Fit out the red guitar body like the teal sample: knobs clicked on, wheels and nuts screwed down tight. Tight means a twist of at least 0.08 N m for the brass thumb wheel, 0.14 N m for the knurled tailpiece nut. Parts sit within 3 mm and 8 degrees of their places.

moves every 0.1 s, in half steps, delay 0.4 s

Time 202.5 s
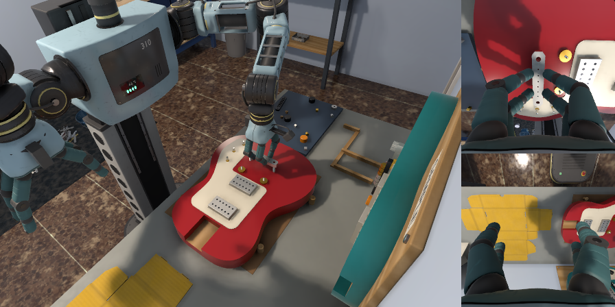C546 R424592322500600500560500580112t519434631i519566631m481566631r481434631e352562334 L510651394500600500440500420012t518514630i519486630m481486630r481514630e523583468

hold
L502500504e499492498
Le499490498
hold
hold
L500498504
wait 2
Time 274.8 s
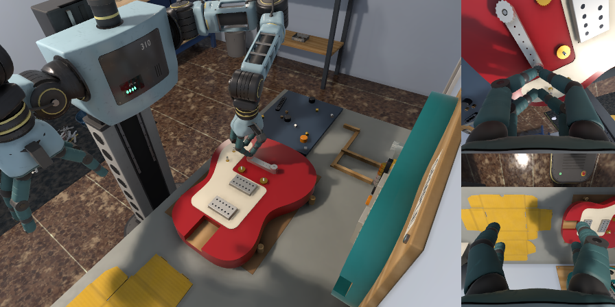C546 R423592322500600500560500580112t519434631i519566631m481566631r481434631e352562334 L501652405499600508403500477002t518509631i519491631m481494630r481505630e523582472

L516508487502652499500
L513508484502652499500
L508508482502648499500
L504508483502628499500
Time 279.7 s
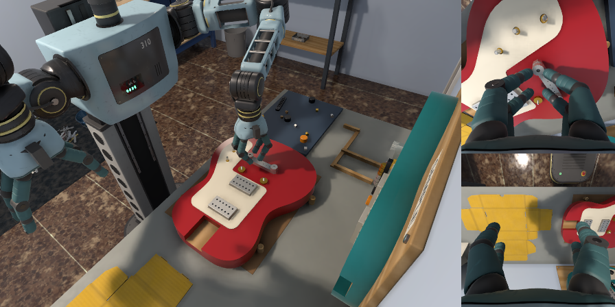C546 R424592322500600500560500580112t519434631i519566631m481566631r481434631e352562334 L504652396503600492592500540014t519515631i519485631m481485631r481515631e523578472

L501502502t500496500i500504500m500505500r500496500
L501506502
L501508502t500496500i500504500r500496500
L499508503499502498500t500496500i500504500m500505500r500496500
L496506502497522499500t500496500i500504500m500505500r500496500
L492506501498548501500t500496500i500505500m500505500r500496500
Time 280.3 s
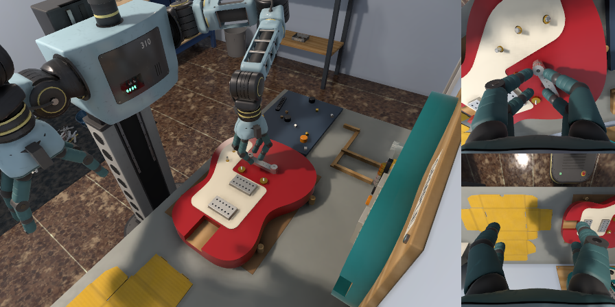C546 R424592322500600500560500580112t519434631i519566631m481566631r481434631e352562334 L504652396504600493591500541013t519514631i519485631m481486631r481514631e523578472

L487506501500586500500t500495500i500505500m500504500r500496500
L481508501500616500500t500494500i500506500r500496500
L478508505500638500500i500507500
L478510509500646500500t500496498i500506497m500506497r500495497
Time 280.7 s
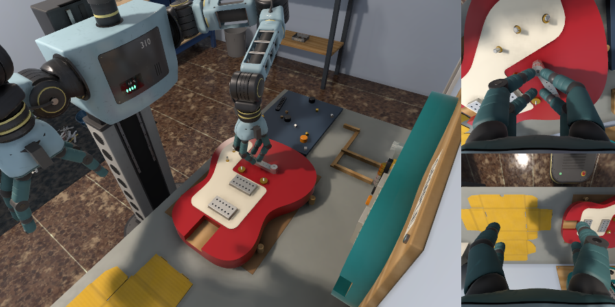C546 R423592322500600500560500580112t519434631i519566631m481566631r481434631e352562334 L504652396504600492592499539006t519511631i519488631m481492631r481509631e523578472

L479510513501650502500t500491495i500513493m500513493r500488493
L481510517501650502500t500487492i500519489m500520489r500482489e501508502
L485508521499652503500t500486493i500520489r500481490e501506502
L488508522499652503500
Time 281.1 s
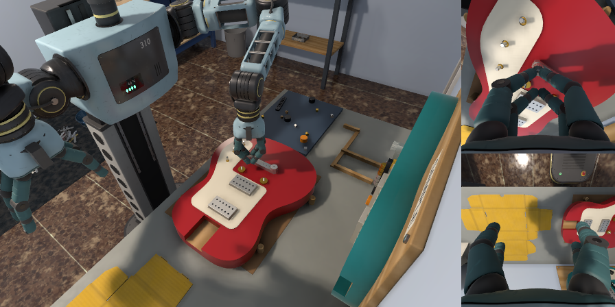C546 R423592322500600500560500580112t519434631i519566631m481566631r481434631e352562334 L501652396499600492597499476002t519509632i519491632m481494632r481507632e523580472

L493508525499652503500i500520490
L497508525501650502500
L502508525501650502500
L506508526501652502500
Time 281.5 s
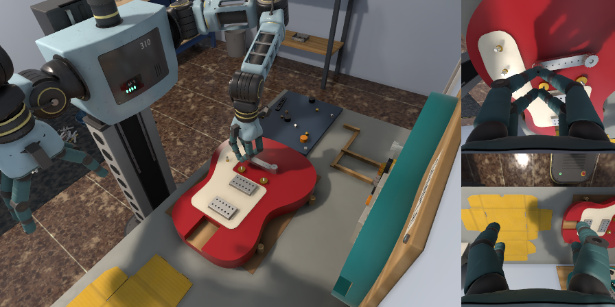C546 R423592322500600500560500580112t519434631i519566631m481566631r481434631e352562334 L499652398493600496549500413002t519509631i519491631m481495631r481506630e523581472

L510508524501652502500
L515508520501652502500e500498500
L518508516501650502500
L521508513503650501500
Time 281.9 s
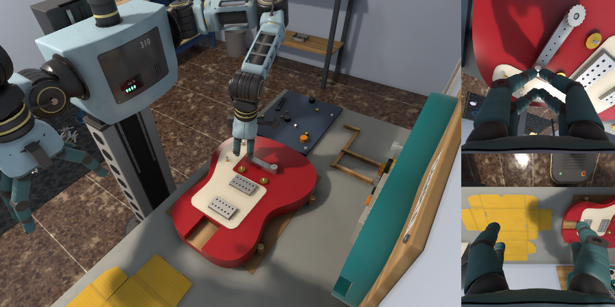C546 R423592322500600500560500580112t519434631i519566631m481566631r481434631e352562334 L498652402493600503470500405002t519509631i519491631m481495631r481506630e523582472

L521508509503650501500
L521508504503652501500
L522508500503652501500
L520508496502652499500
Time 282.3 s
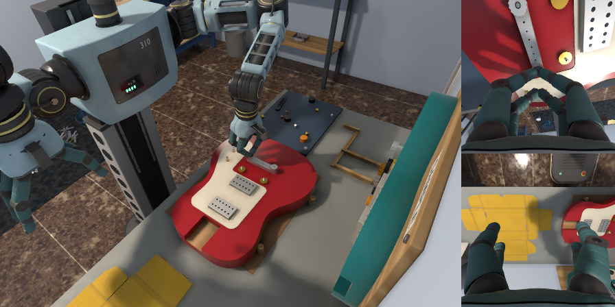C546 R423592322500600500560500580112t519434631i519566631m481566631r481434631e352562334 L500652404497600507409500457002t519509631i519491631m481495631r481506630e523581472

L518508490502652499500e499494498
L516508487502652499500
L511508485502652499500
L508508484502646499500
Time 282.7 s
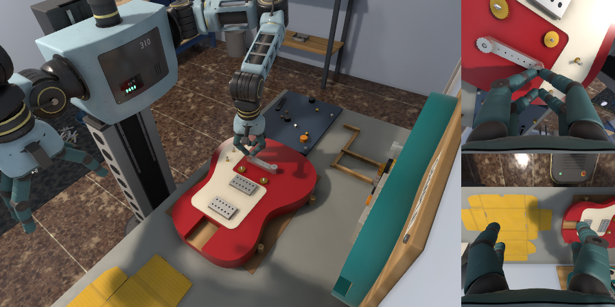C546 R424592322500600500560500580112t519434631i519566631m481566631r481434631e352562334 L504653405503600507407500537002t519509631i519491631m481495631r481506630e523582472

L505508485502628499500
L502508488501602497500
L500508494501566497500
hold
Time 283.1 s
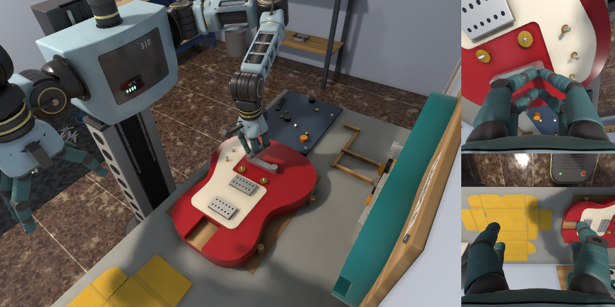C546 R423592322500600500560500580112t519434631i519566631m481566631r481434631e352562334 L507653402508600503464500593002t518509631i519491631m481495631r481506630e523581472

L500508500500514500500
hold
hold
hold
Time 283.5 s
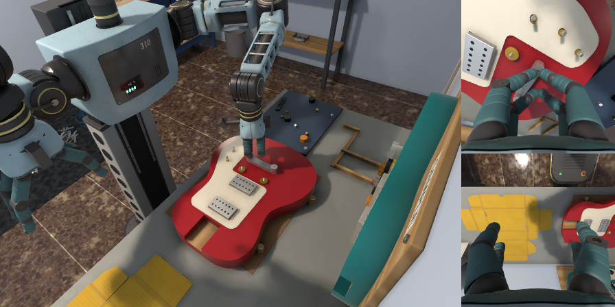C546 R423592322500600500560500580112t519434631i519566631m481566631r481434631e352562334 L507653400509600499514500599002t519509631i519491631m481495631r481506630e523581472

L501504502t500488494i500518491m500516491r500484491
L501502502t500495497i500509496m500506496r500494496
L501498502t500503500i500498499m500494500r500505500
L502496504499496498500t500506500i500494500m500490500r500509500
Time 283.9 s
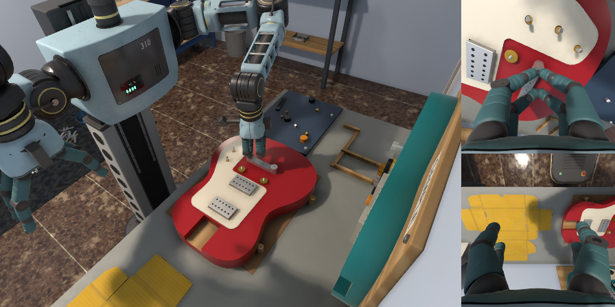C546 R423592322500600500560500580112t519434631i519566631m481566631r481434631e352562334 L507653400508600498520500598002t519509631i519491631m481495631r481506630e523581473

L500496506499478498500t500507501i500493501r500508501
L498496512499452498500i500495501
L498498516500416500500t500501500e499492498
L495498519500384500500
L494500522500364500500
L490500522500354500500
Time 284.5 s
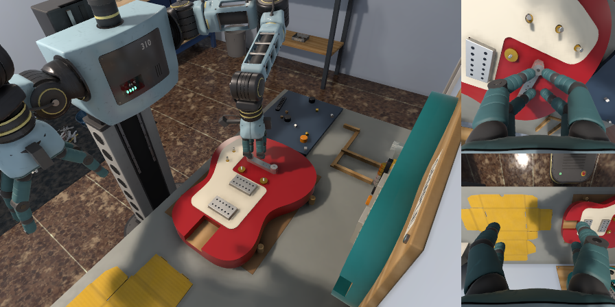C546 R424592322500600500560500580112t519434631i519566631m481566631r481434631e352562334 L507652400509600499515500599013t519515631i519486631m481487631r481514631e523581473

L486500519500352500500
L484498518500350500500
L479498513500350500500
L478500509500350500500e501498502
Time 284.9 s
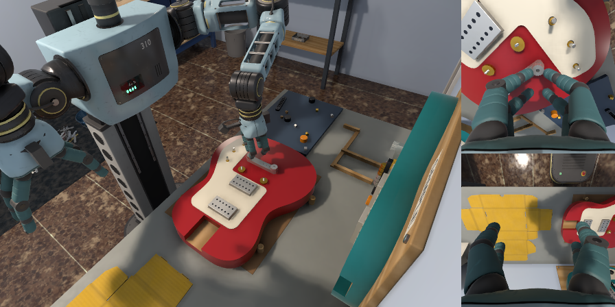C546 R424592322500600500560500580112t519434631i519566631m481566631r481434631e352562334 L507652402508600503464500593014t519515631i519485631m481485631r481515631e523580472

L478500505500350500500
L478500500500350500500
L479500496500350500500
L481500491500350500500
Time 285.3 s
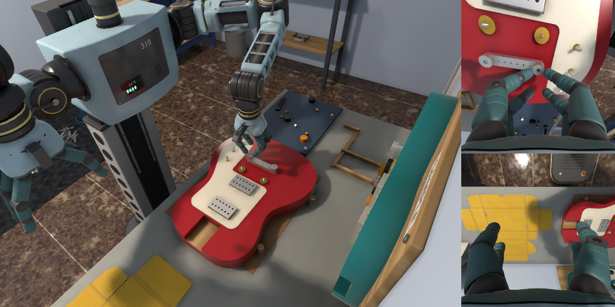C546 R424592322500600500560500580112t519434631i519566631m481566631r481434631e352562334 L504652405503600508407500538014t519515631i519485631m481485631r481515631e523581472

L484500487500350500500e500498500
L487500484500350500500e499494498
L490498482500352500500
L494498481500352500500
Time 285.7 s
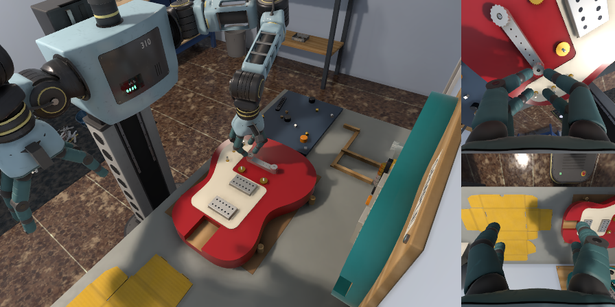C546 R424592322500600500560500580112t519434631i519566631m481566631r481434631e352562334 L501652405496600508409500458014t519515631i519485631m481485631r481515631e523581472

L499498481500352500500
L503500481499350498500
L508500484499350498500
L511500485499350498500e498492496
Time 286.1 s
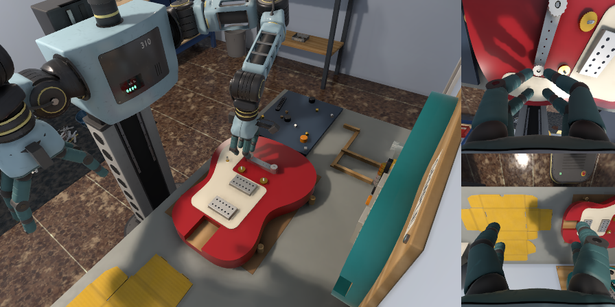C546 R424592322500600500560500580112t519434631i519566631m481566631r481434631e352562334 L498652401492600502479500402014t519515631i519485631m481485631r481515631e523581472

L514500488498350501500e498486501
L518500490498350501500
L522498495498350501500
L522498500500354500500
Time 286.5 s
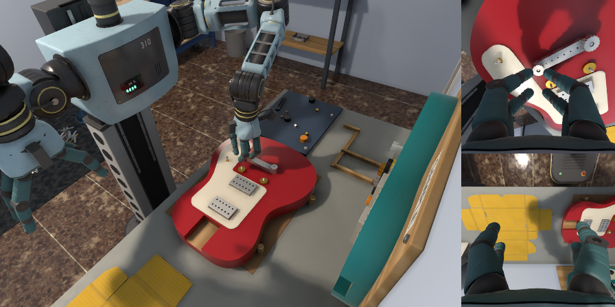C546 R424592322500600500560500580112t519434631i519566631m481566631r481434631e352562334 L499652398494600495557500418014t519515631i519485631m481485631r481515631e523580472

L519498503500374500500
L515500505500398500500
L509500505500436500500
L504500505500466500500
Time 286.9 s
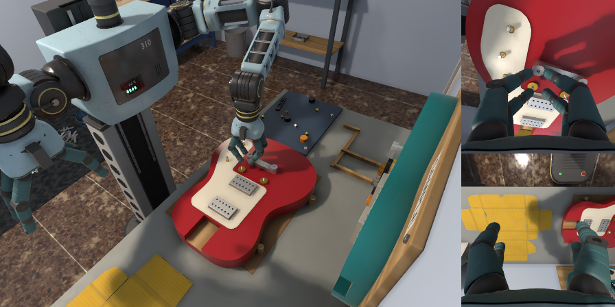C546 R424592322500600500560500580112t519434631i519566631m481566631r481434631e352562334 L502652396499600491599500486014t519515631i519485631m481485631r481515631e523578472

hold
hold
hold
hold
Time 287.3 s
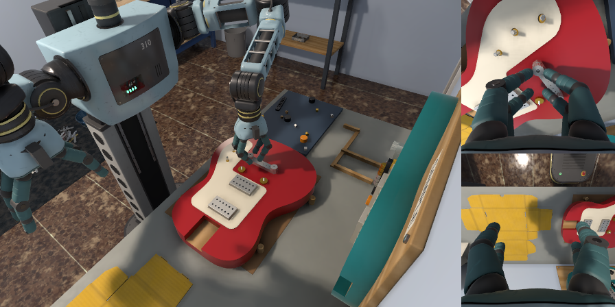C546 R424592322500600500560500580112t519434631i519566631m481566631r481434631e352562334 L504652396503600492593500536014t519515631i519485631m481485631r481515631e523578472

L499502503t500495500i500505500m500504500r500495500
L499504503
L499506503t500495500i500506500m500504500r500495500
L499506503500504500500t500495500i500506500m500504500r500495500
L496506502500522500500t500495500i500506500m500504501r500495500
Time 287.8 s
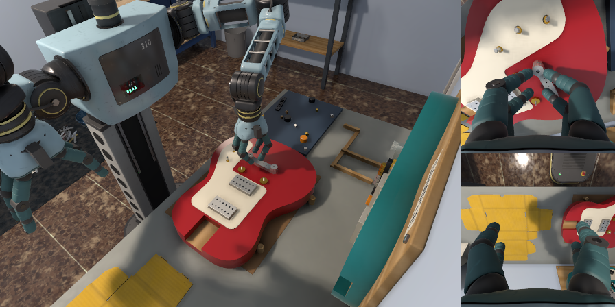C546 R424592322500600500560500580112t519434631i519566631m481566631r481434631e352562334 L504652397504600493591500541014t519515631i519485631m481485631r481515631e523577472

L493508499500548500500t500494499i500507499m500504500r500495500
L487508499498586501500t500494499m500505500r500496500e501506497
L483510501498616501500t500496498i500507497m500504498r500496498e502506504
L480510504498638501500t500491495i500513493m500511494r500489494
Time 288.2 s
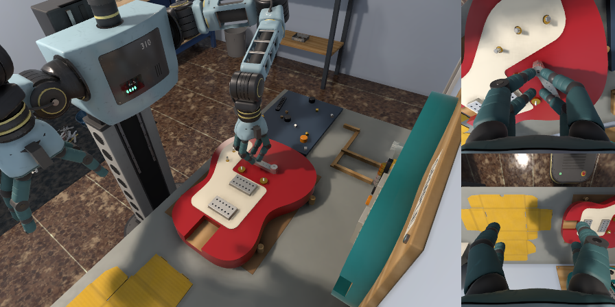C546 R423592322500600500560500580112t519434631i519566631m481566631r481434631e352562334 L504652396504600493592500539004t519510632i519489632m481491631r481508631e523578472

L479510507498646501500t500487493i500520489m500517490r500483490
L479508513500650500500t500486493i500521489m500518490r500483490
L481508517498652501500
L484508520498652501500m500517491
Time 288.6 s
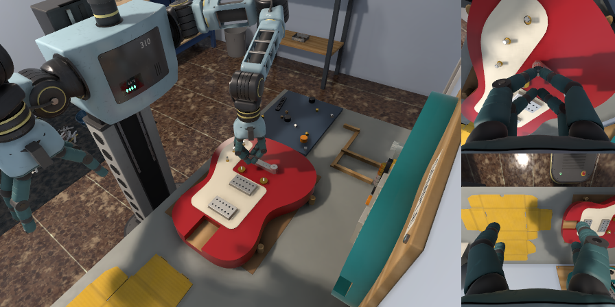C546 R424592322500600500560500580112t519434631i519566631m481566631r481434631e352562334 L502652396500600492600500496002t519509632i519491632m481493631r481506631e523578472

L488508522499652503500e502510499
L493508525501652502500e501508497
L497508525501652502500e500506496
L502508525501650502500e501504502
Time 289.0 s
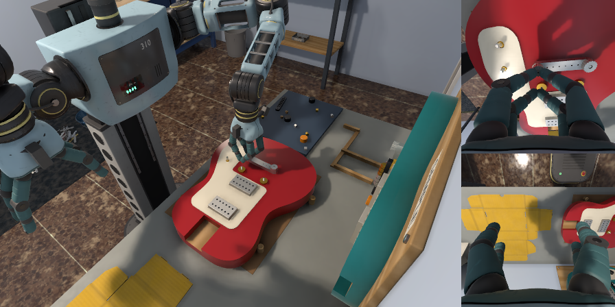C546 R423592322500600500560500580112t519434631i519566631m481566631r481434631e352562334 L499653398494600495558500418002t519509631i519491631m481494630r481505630e523580472

L506508524501650502500
L509508522501652502500
L513508521501652502500
L516508517501652502500
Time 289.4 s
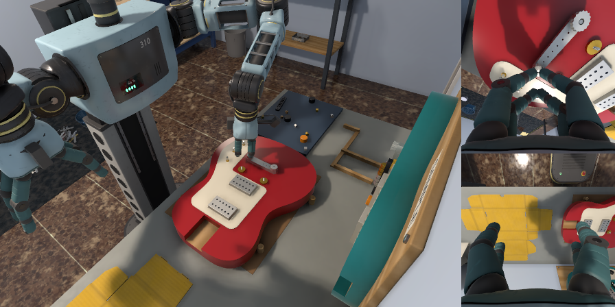C546 R423592322500600500560500580112t519434631i519566631m481566631r481434631e352562334 L498653401492600501489500401002t519509631i519491631m481494630r481504630e523580472

L519508514503652501500
L521508509503652501500e499498498
L521506504503652501500
L522506500503650501500
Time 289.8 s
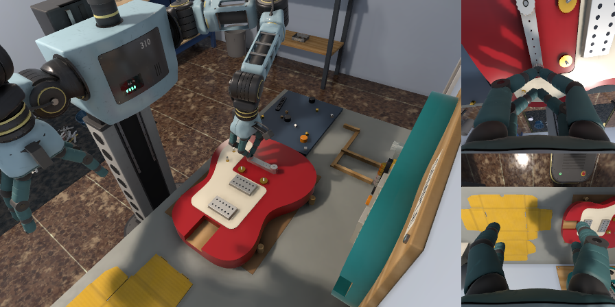C546 R424592322500600500560500580112t519434631i519566631m481566631r481434631e352562334 L500653404496600506420500440002t519509631i519491631m481494630r481504630e523581472

L520506496503650501500
L518506492502650499500
L515506489502652499500e500500494
L511506485502652499500e500500494
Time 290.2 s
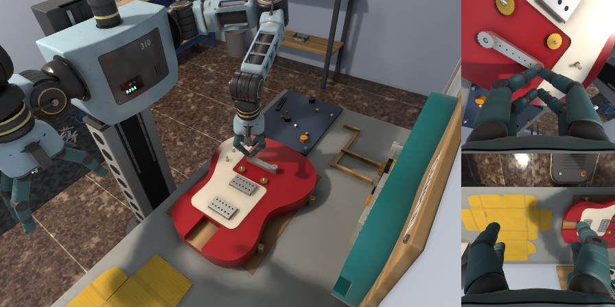C546 R423592322500600500560500580112t519434631i519566631m481566631r481434631e352562334 L504653405503600507404500528002t519509631i519491631m481494630r481504630e523581472

L508506484502648499500e500500494
L505506485502628499500e500498500
L502506488499602498500
L500506494499566498500
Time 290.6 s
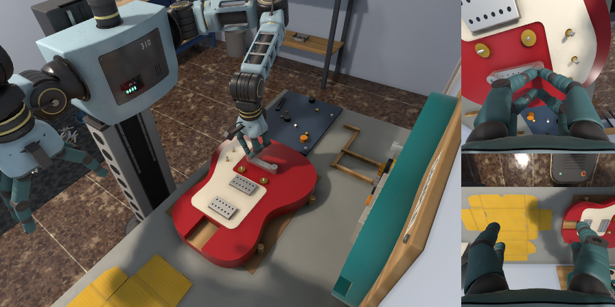C546 R423592322500600500560500580112t519434631i519566631m481566631r481434631e352562334 L506653403507600504446500584002t519509631i519491631m481494630r481504630e523581472

hold
hold
hold
L501506502502502499500
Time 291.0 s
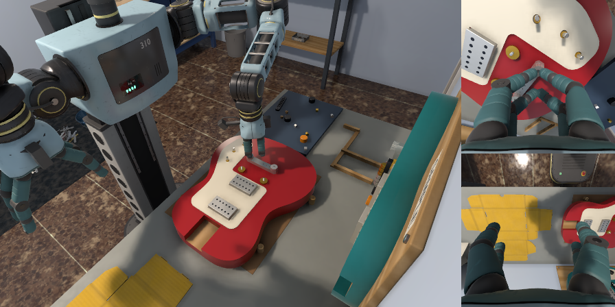C546 R423592322500600500560500580112t519434631i519566631m481566631r481434631e352562334 L507653400508600499510500599002t519509631i519491631m481494630r481505630e523580472

hold
hold
hold
L502504504t500487494i500519490m500515492r500486492
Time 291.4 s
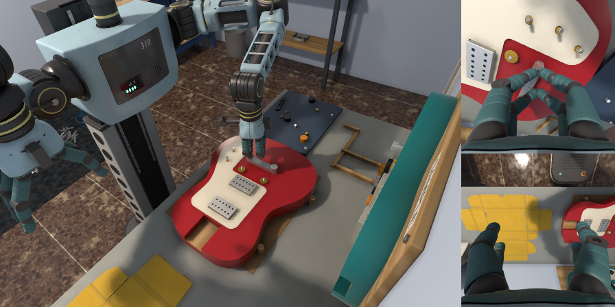C546 R424592322500600500560500580112t519434631i519566631m481566631r481434631e352562334 L507653400508600498520501598002t519509631i519491631m481494630r481505630e523580472

L502502504t500495497i500509495m500506496r500495496
L502498504t499503500i500498499m500495500r500506500
L502496504499496498500t499506500i500494500m500491501r500510501
L500494506499478498500t499507500i500493500
L500496511499452498500t500504501
L498498516500414500500t500501500i500498500
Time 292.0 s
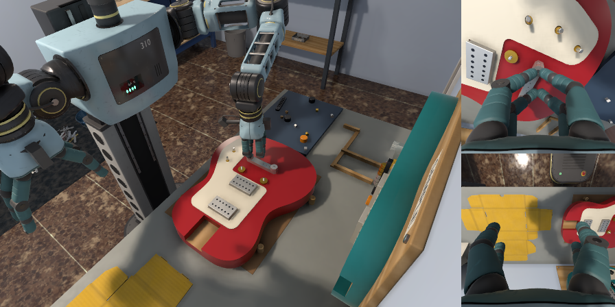C546 R424592322500600500560500580112t519434631i519566631m481566631r481434631e352562334 L507653400508600498520500598002t519509630i519491631m481493630r481506630e523580472

L495498519500384500500
L494500522500364500500
L490500522500356500500e500496500
L486500519500352500500
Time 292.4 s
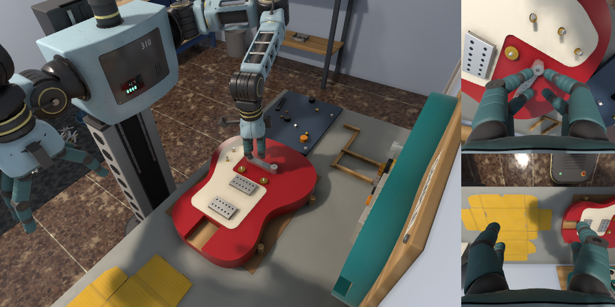C546 R424592322500600500560500580112t519434631i519566631m481566631r481434631e352562334 L507652401509600500499500600015t518515631i519485631m481485631r481515631e523580472

L483498516500350500500
L479498513500350500500
L478500509500350500500
L478500505499350498500
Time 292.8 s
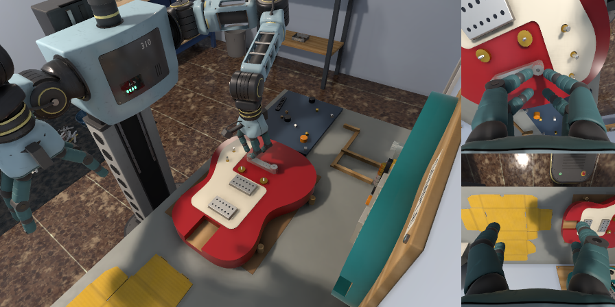C546 R424592322500600500560500580112t519434631i519566631m481566631r481434631e352562334 L506652404506600506430500572014t518515631i519485631m481485631r481515631e523580472

L478500500500350500500e500500500
L479500496500350500500e500498500
L481500491500350500500e500496500
L484500487500350500500e500498500
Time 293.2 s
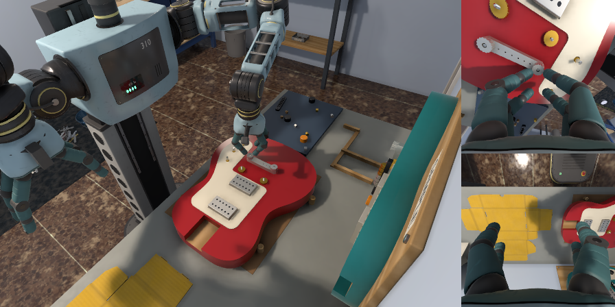C546 R424592322500600500560500580112t519434631i519566631m481566631r481434631e352562334 L502652405500600509400500498014t518515631i519485631m481485631r481515631e523581472

L487500484500350500500e500498500
L490500482500350500500e499496498
L495498483500352500500
L499498481500352500500
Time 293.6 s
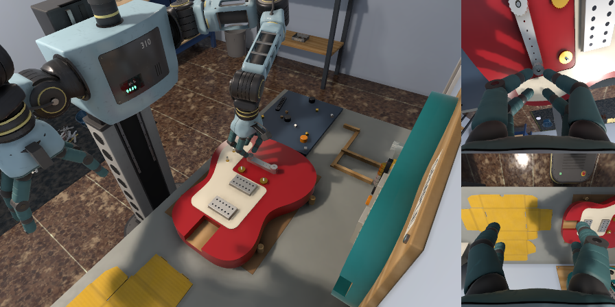C546 R424592322500600500560500580112t519434631i519566631m481566631r481434631e352562334 L499652404494600506426500432014t518515631i519485631m481485631r481515631e523580472

L503498481499350498500
L508500484499350498500
L511500485500350500500
L516500487498350501500e498486501
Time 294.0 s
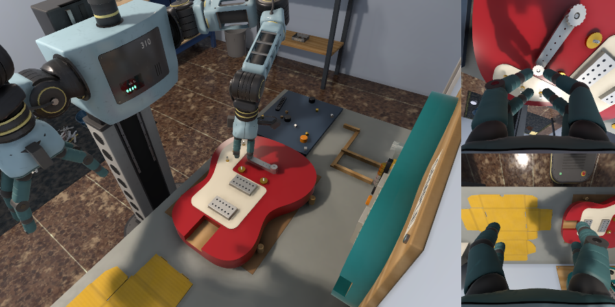C546 R424592322500600500560500580112t519434631i519566631m481566631r481434631e352562334 L498652401491600500499500400014t518515631i519485631m481485631r481515631e523580472

L518498490498350501500
L520498496498350501500
L522498500500354500500
L519500503500374500500
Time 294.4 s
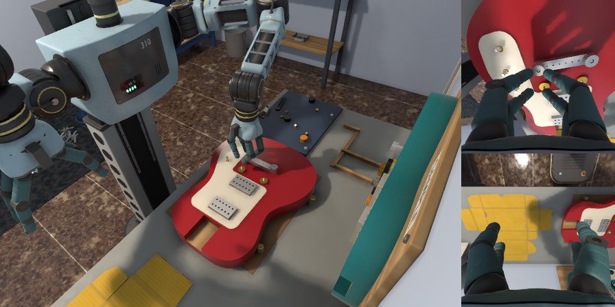C546 R424592322500600500560500580112t519434631i519566631m481566631r481434631e352562334 L499652397494600494573500431014t518515631i519485631m481485631r481515631e523579472

L515500505500400500500
L509500505499436498500
hold
hold
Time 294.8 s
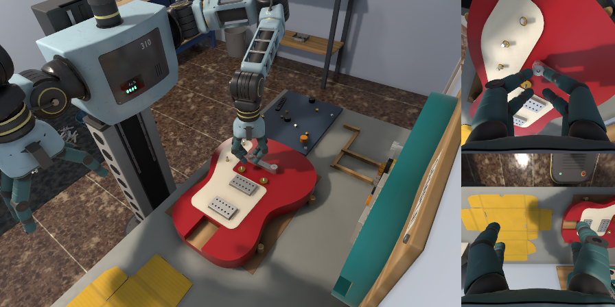C546 R424592322500600500560500580112t519434631i519566631m481566631r481434631e352562334 L503652396500600491600500506014t518515631i519485631m481485631r481515631e523577472

L499498503500496500500
hold
hold
L501502502t500496500i500504500m500505500r500495500
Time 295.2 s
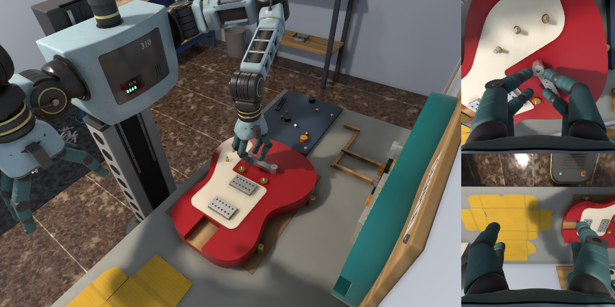C546 R424592322500600500560500580112t519434631i519566631m481566631r481434631e352562334 L504652396504600492591499541014t518515631i519485631m481485631r481515631e522576472

L501506502
L499508503t500496500i500504500m500505500r500495500
L499508503500504500500t500496500i500504500m500505500r500495500
L496506502500524500500t500496500i500504500m500505500r500495500
L492506501500550500500t500495500i500504500m500505500r500495500
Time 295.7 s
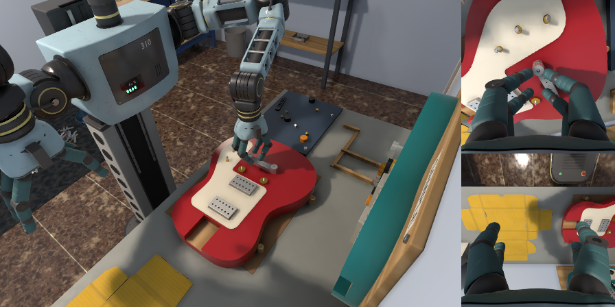C546 R424592322500600500560500580112t519434631i519566631m481566631r481434631e352562334 L504652396504600492591500541011t518513631i519486631m481487631r481513631e522576471

L487508501500586500500t500495500i500505500m500504500r500496500
L481508501500616500500t500494500i500506500e502510499
L478508505500636500500i500506499e502512499
L478510509499646503500t500494497i500508496m500509496r500491496e502512499
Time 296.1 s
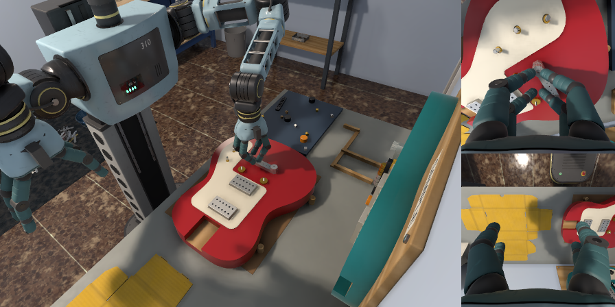C546 R423592322500600500560500580112t519434631i519566631m481566631r481434631e352562334 L504653396504600492593499536006t518511631i519489631m481493631r481507631e522577471

L479510513499650503500t500485491i500522487m500523486r500477486e502510506
L481510517499652503500t500476485i500534477m500534475r500466475
L484508520499652503500t500474484i500537474m500536472r500464472
L488508522501652502500i500536473
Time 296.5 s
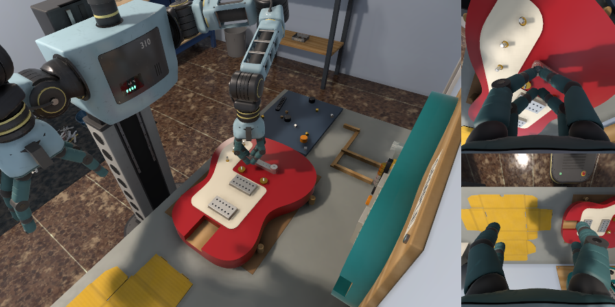C546 R424592322500600500560500580112t519434631i519566631m481566631r481434631e352562334 L501653396499600492597499476002t518508632i519491632m481493632r481507632e523578471

L493508525501650502500
L496508526501650502500
L500508526499650503500
L504508526499652503500e501506502
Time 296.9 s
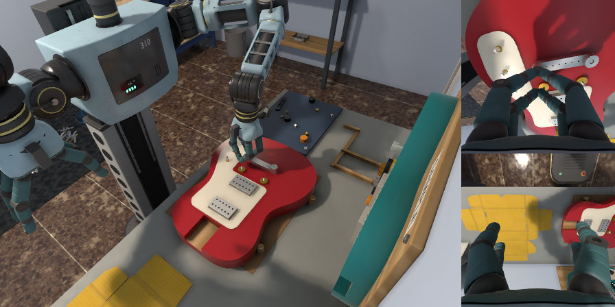C546 R423592322500600500560500580112t519434631i519566631m481566631r481434631e352562334 L499653398494600495557500418002t518509631i519491631m481495631r481505631e523579472

L510508524501652502500e501500502
L513508521501652502500
L516508517503652501500
L519508514503652501500
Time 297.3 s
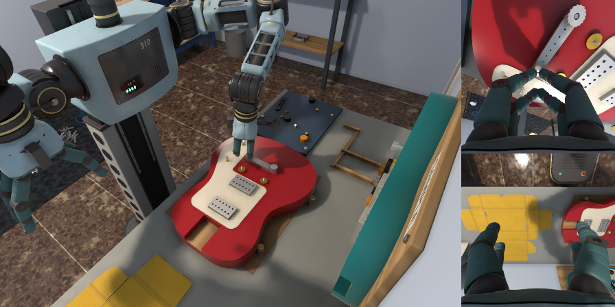C546 R423592322500600500560500580112t519434631i519566631m481566631r481434631e352562334 L498653402493600503470500405002t518509631i519491631m481495631r481505631e523581472

L521508509503652501500
L522508506503650501500
L522508500503650501500e499496498
L520508496503650501500
